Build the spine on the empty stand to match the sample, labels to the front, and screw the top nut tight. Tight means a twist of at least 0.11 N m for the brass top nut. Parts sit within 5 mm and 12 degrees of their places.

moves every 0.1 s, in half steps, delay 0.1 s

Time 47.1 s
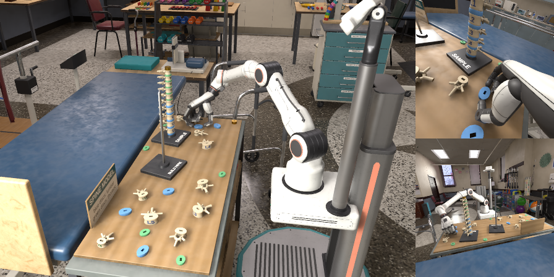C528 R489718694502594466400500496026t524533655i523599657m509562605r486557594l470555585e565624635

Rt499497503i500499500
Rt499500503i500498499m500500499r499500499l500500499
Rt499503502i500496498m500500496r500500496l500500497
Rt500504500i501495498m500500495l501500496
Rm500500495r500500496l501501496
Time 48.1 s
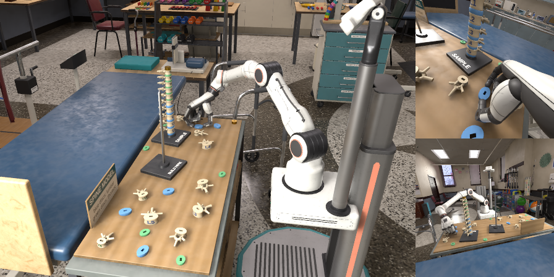C528 R489718694502594466400500496024t524534655i524596657m509562595r487557585l470557577e565624635

R502492497t500504498i500495498m500500496r499501497l500501497
R501480498t500503499i500496499m500501497r500502498l500501498
R500462497500502500500t500503499m500501500r500502500l500500501
R495432494500508493500m500500502r500501502
R491406486497516483500m500500503l501499502
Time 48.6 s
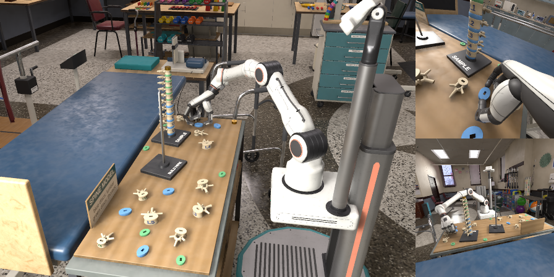C528 R489713693502594465400501497025t524534655i524597657m509563591r486559582l469558574e566621632

R482388477496528475500
R475386470498540469500i501495498
R473388466501548468500t500505498m500500499r500501499l500501499
R473392466503552472500t500506498i501494498m500501497r499501497l500501498
R475394467507554478500l500501498
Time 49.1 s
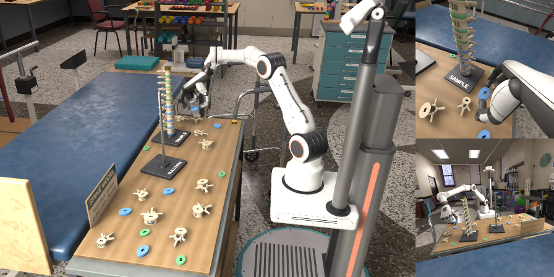C528 R485686687511592461406523526025t524534655i524596657m509563594r486559583l469558576e566610621

R475392467509556481500t501507499i501493498m500501497r500501497l500501498
R477394464511558485500
R482396464515560489500t501507498r500501499
R486398465518560493500
R490400463520560497500
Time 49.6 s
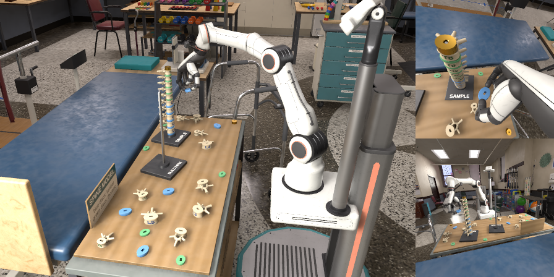C528 R477655679503594466444530577025t524534655i524596657m509564590r486561580l469559573e569596600

R494404464519560501500
R497406463520558507500
R500410466518556513500
R502414467518556516500
R501422471519550519500
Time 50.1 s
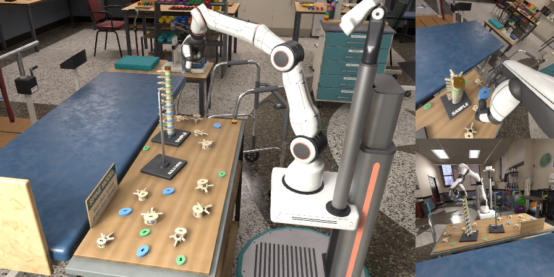C528 R475630671481597488494511599025t524534655i524596657m509564590r486561580l469559573e576590586

R502434474517540517500
R503454482512528514500
R501470488507518510500
R501488496504508505500
R501496498t500505499i501494498
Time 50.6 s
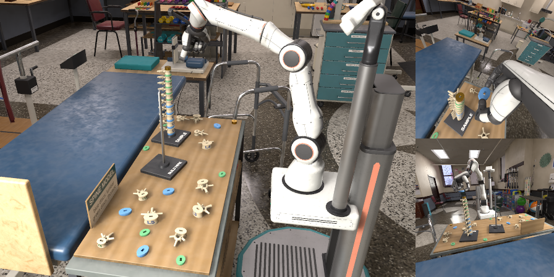C528 R474615667466594508523500597025t524534655i524596657m509564590r486561580l469559573e579588580

R501500498498500499500t500504499m500500499
Rt500503499i501496499m500500501
Rm500499503r500499502l501499502
Rm500499504r500499503l501499503
Rm500499503r500499503l501499503
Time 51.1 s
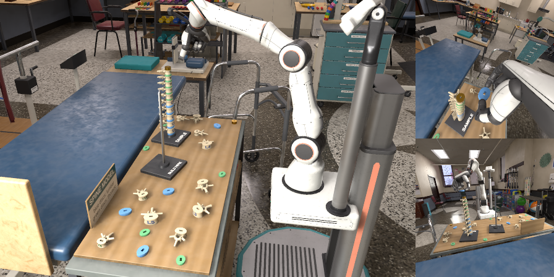C528 R474615667467594508523500597025t524533655i524596657m509564591r486560580l469559573e579589581

B500503500
B500511499
B500523499
Rm500500501r500500501l501499501 B500535499
B500544499
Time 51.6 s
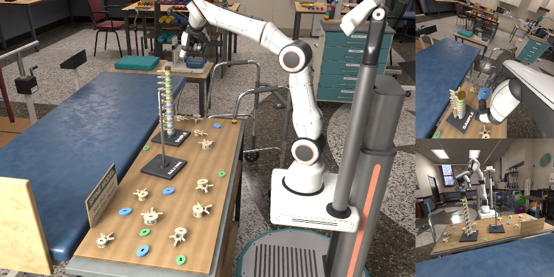C528 R473616663467594507523501597025t524533655i524596657m509563593r486559583l469558576e578589576

B500553499
B500560499
B500564499
B500565498
B501564498
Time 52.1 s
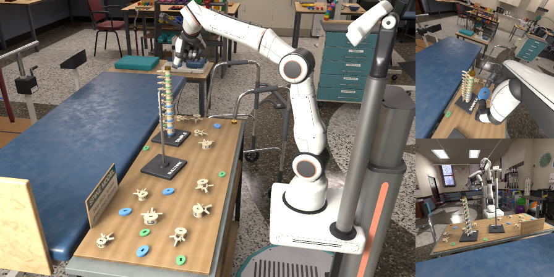C528 R469616634467594508523500597025t524533655i524596657m509563594r486559584l470557577e573589547

B501561499
B500557499
B500549499
B500540499
B500530499
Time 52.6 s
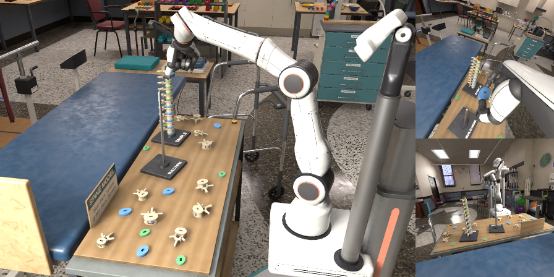C528 R463615601467594508524500597025t524533655i524596657m509563594r486559584l470557577e567589512

B500519499
hold
hold
hold
hold
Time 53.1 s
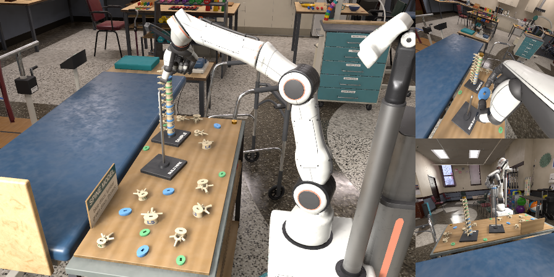C528 R462616595467594508524500597025t524533655i524596657m509563594r486559584l470557577e566589508

hold
R512506494
R524514490
R525516489
R518516493
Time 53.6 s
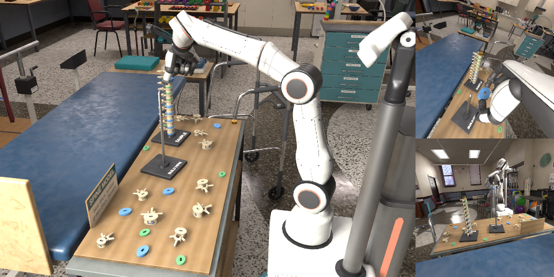C528 R465618594467594508524500597025t524533655i524596657m509563594r486559584l470557577e571587505

R497518500
R479520505
R480514503
R494504501i500496498
Rl500500499
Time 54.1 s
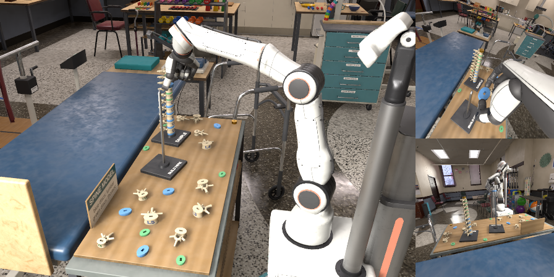C528 R463622594467594508524500597025t524533655i524596657m509563594r486559585l470557577e569588506

hold
R500498500
R493500502l501500500
R482500504503500500500
R470502508506500499500
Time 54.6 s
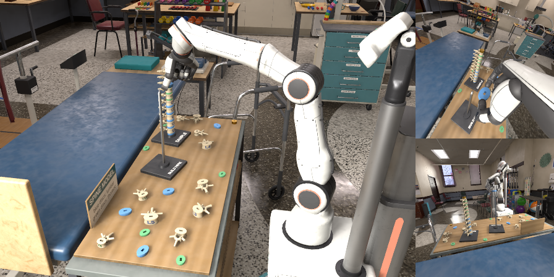C528 R462622594467594508524500597025t524533655i524596656m509563594r486559584l469557576e568588506

R462502507506502499500
R467508508
R478512506503500500500
R490510503t501504499r500500499l500501500
R500508500
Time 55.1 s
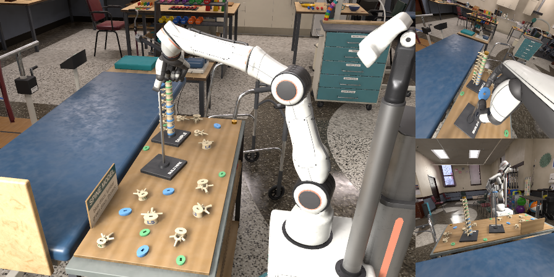C528 R454625597469594512525496597025t524533655i524596656m509563594r486559584l470557576e560590509

R503506500
R503506500
R501504498
hold
hold
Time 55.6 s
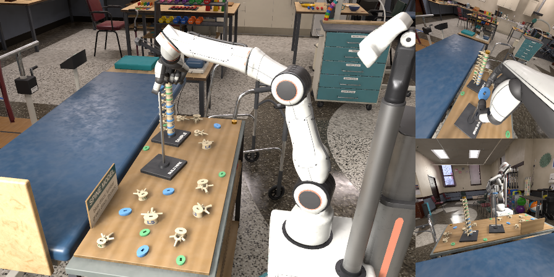C528 R453627597468594512525496597025t525533655i524596656m509563594r486559584l469558576e561590509

R503498500
R503500500
R503506500
R503514500
R503518500
R503520500
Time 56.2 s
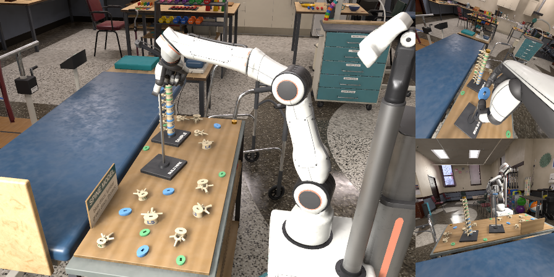C528 R454629597468594512524496597025t525533655i524596656m509563594r486559584l469558576e561590509

R503526500
R501540498
R504562498
R504582498t499504500
R503596500
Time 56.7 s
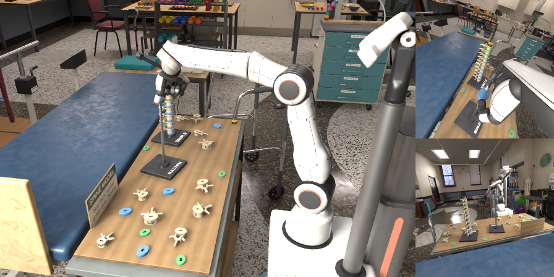C528 R453644597468594512524496597025t525533655i524596656m509563594r486559584l469558576e563589508

R503602500t499505499
R504602498499502502500i501495498m500500498r499501498l501500499
R504604498t500506498i501494498m500501497r499501497l500501498
R506604499m500501496l500501497
R506606499t500507498i501493498r500501497
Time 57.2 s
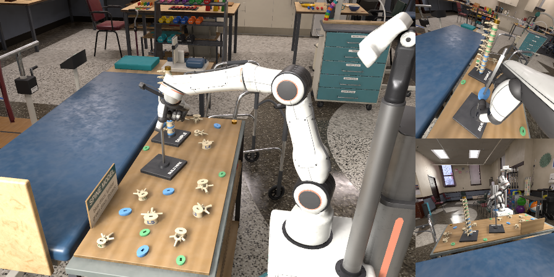C528 R453672597468594511525497597025t524534655i524596656m509564591r485560581l469559574e560590509

R506606499
R504604498m500500499
R506604499r500501499
R506600499
R507584498
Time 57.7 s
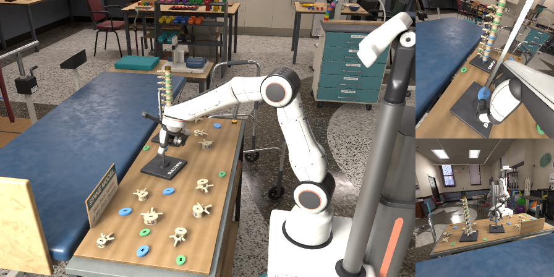C528 R453700597468594511524497597025t524534655i524596656m509564589r486561580l469559573e552594514

R505564496
R504538498
R506522499t500505499i501495499
R506510499t500502500i500498500
Rt500499500i500501500
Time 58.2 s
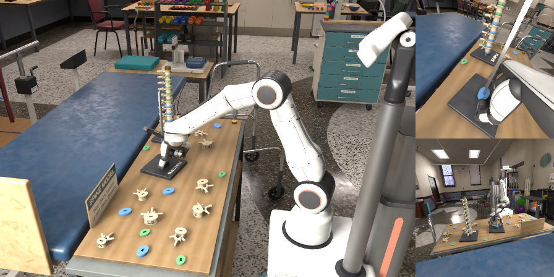C528 R453710597468594511524497597025t525534655i524596657m509564589r486561580l469559573e548596516

R504502498t499499500
Rt499498499i500502499
Rt499497500
Rt496495506i498506504m500499502r500499502l500499502
Rt498498504m500499508r500500505l501498505
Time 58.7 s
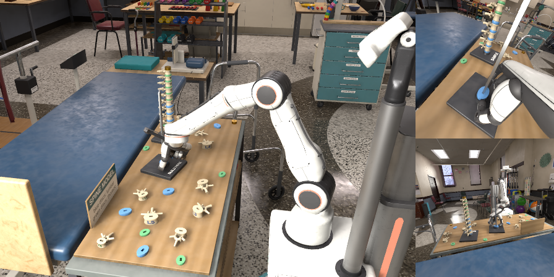C528 R454711596468594511524497597031t523530657i524600658m509563590r486561580l469559573e548596516

Rm500499508r500498505l500499504
R502498501m500500509r500497509l501498507
R500498503m500500508r500498507
Rm500499506r500501505l501499505
Rr500500503
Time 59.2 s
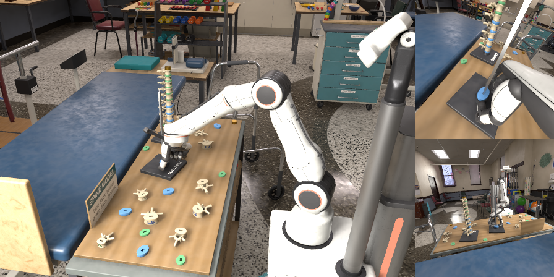C528 R453711597468594511524497597032t522529659i522604661m509562603r486558590l469556582e548596516

Rm500500502l501500502
Rr500499502
R503488500
R504472498l500500501
R508456493498506499500
R513448482498514499500
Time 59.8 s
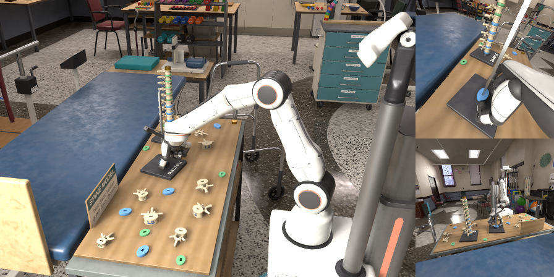C528 R454707597468594512525497597032t522529659i522604661m509562606r486558594l470556585e550595515

R513460465496524499500t499497506i499503506
R508482444492538497500
R501502421489548495500i500501503
R492510395490556493500t499500501
R485504378493554492500t499500500
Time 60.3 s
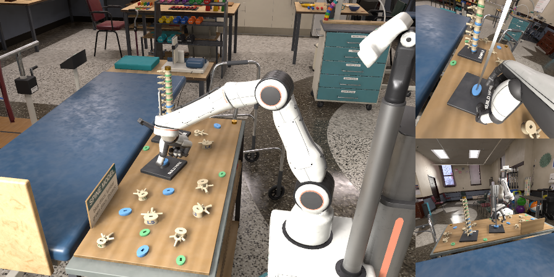C528 R456701585473595515550501586037t521526665i521607666m509562606r486558594l470556585e548595511

R477496372498546493500t500500499
R474490370499540494500t501500500
R478490367501538496500
R483492367501540496500
R488494367502540497500
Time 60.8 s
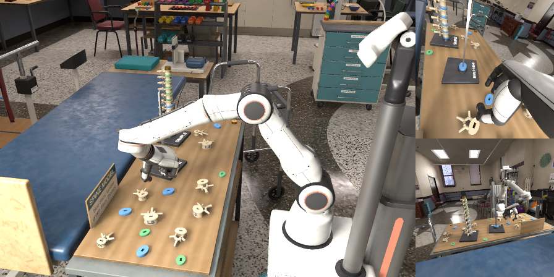C528 R451700552485596524582499557036t521527665i522606666m509562606r486558594l470556585e533603502

R492492368503538500500
R494488369504536501500
R496486373503534502500
R497490379502532504500
R501500397500528503500
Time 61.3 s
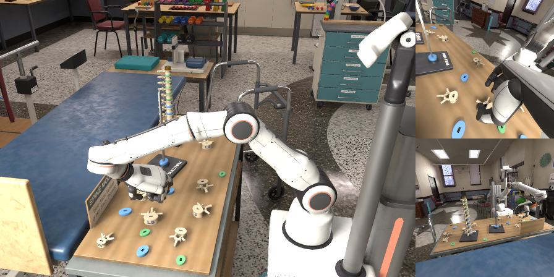C528 R449697517494594533597497525036t522527665i522606666m509562606r486558594l470556585e522613491

R501514427500520503500
R501524461499512502500
R501530491
R500526503497502500500
R502512504
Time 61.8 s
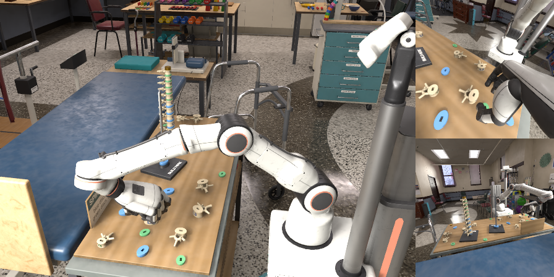C528 R449701500498594535600499509036t522527665i522606666m509562606r486558594l470556585e518619486

R502500501499500502500
hold
hold
R504504518
R506514532
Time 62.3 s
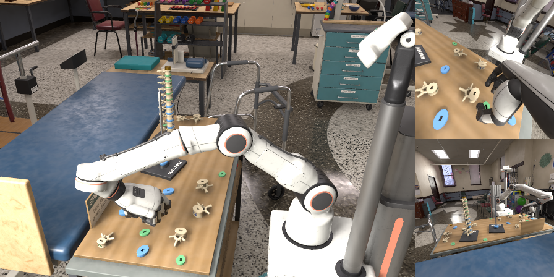C528 R449703501497594534600500509036t522527665i522606666m509562606r486558594l470556585e518619486

R507534535
R505552531
R504550518
R504536508t500502495i500498495
R503518502t501505491i501495491
